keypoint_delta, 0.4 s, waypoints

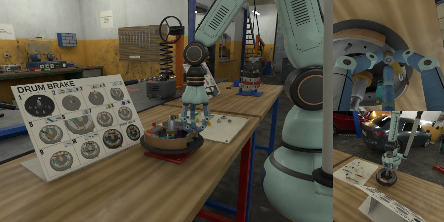R 94 263 782, -1 100 0, 3 0 -100, 20, tips 0 -18 147, 16 9 147, -16 9 147. Base. Camera 355, 0 25 97, 100 1 0

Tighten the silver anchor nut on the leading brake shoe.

R500504500470501492529501508i500500500m500500500 B500500500
